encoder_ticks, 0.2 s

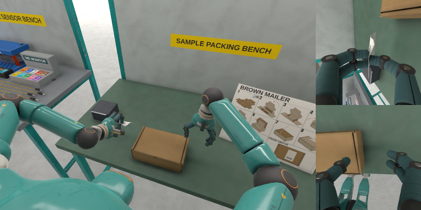R joints 71 43 -43 85 74 -101 135, 525 -163 148, 0 9 -100, 6 -99 -9, 76, tips 0 -47 146, 12 46 147, -12 46 147. L joints 71 66 -83 138 7 -86 103, 480 195 159, 86 4 -51, -51 -3 -86, 0, tips 0 8 128, 12 -6 129, -12 -5 129. Torso joints 476. Base. Camera 22 -186 752, 70 29 -65, 37 -93 -1
2853,2541,1558,3017,2894,895,3588,76,0,-47,146,12,46,147,-12,46,147,2857,2795,1103,3614,2127,1073,3221,0,0,8,128,12,-6,129,-12,-5,129,476,0,0,2048

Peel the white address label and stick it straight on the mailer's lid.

2852,2541,1558,3017,2894,896,3587,76,0,-47,146,12,46,147,-12,46,147,2880,2678,1108,3590,2152,979,3221,0,0,4,126,12,-2,127,-12,1,125,476,0,0,2048
